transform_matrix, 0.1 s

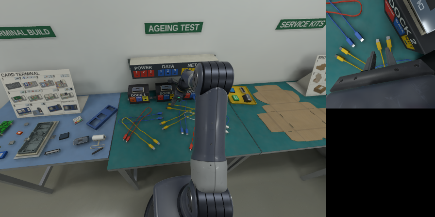R 617 15 64, 9 32 -94, 96 -30 -1, 29. Base. Head -6 47. Camera 21 145 654, 68 -7 -73, -10 -99 0
matrix: 0.280 0.955 0.092 0.617 0.900 -0.295 0.322 0.015 0.334 -0.007 -0.942 0.064; gripper: 0.029
base: 0.000 0.000 0.000
head: -0.104 0.821

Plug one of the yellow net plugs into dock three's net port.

matrix: 0.227 0.971 0.073 0.617 0.915 -0.238 0.327 0.023 0.335 -0.007 -0.942 0.050
